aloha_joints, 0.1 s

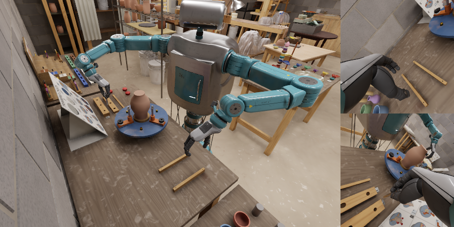R joints 94 60 -94 74 127 -84 -95, 481 -353 144, 1 0 -100, -24 97 0, 0, tips 15 38 124, 24 50 125, 6 56 125. L joints 110 76 -108 120 73 -49 28, 477 300 172, 0 -1 -100, -92 39 0, 64, tips 15 -7 124, 24 -86 126, 6 -86 126. Torso joints 291. Base. Camera 910 509 706, -61 -50 -61, -65 76 3
[1.912, 1.332, -1.878, 2.101, 1.280, -0.851, 0.482, 0.67, 0.015, -0.007, 0.124, 0.024, -0.086, 0.126, 0.006, -0.086, 0.126, 1.649, 1.050, -1.648, 1.290, 2.223, -1.461, -1.653, 0.00, 0.015, 0.038, 0.124, 0.024, 0.050, 0.125, 0.006, 0.056, 0.125, 0.291, 0.000, 0.000, 0.000]

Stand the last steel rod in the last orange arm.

[1.912, 1.332, -1.878, 2.100, 1.281, -0.851, 0.481, 0.66, 0.015, -0.008, 0.124, 0.024, -0.086, 0.126, 0.006, -0.087, 0.126, 1.700, 1.035, -1.661, 1.451, 2.224, -1.483, -1.613, 0.00, 0.015, 0.046, 0.121, 0.023, 0.047, 0.124, 0.006, 0.051, 0.123, 0.291, 0.000, 0.000, 0.000]
